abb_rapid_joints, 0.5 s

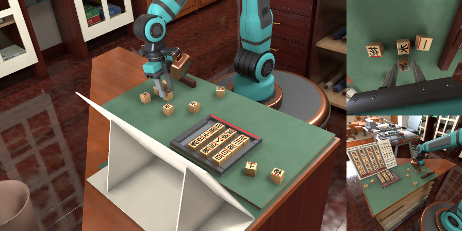R joints -9 -2 125 11 59 -108, 553 118 750, -6 16 -99, -93 -36 0, 36. Camera 1037 1113 1430, -36 -73 -58, -86 51 -9
MoveAbsJ [-9.3,-1.7,125.0,11.1,59.2,-108.0], vmax, fine, tool0;
g_MoveTo 35.8;

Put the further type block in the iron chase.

MoveAbsJ [-9.3,-1.6,125.0,11.1,59.1,-107.5], vmax, fine, tool0;
g_MoveTo 0.0;
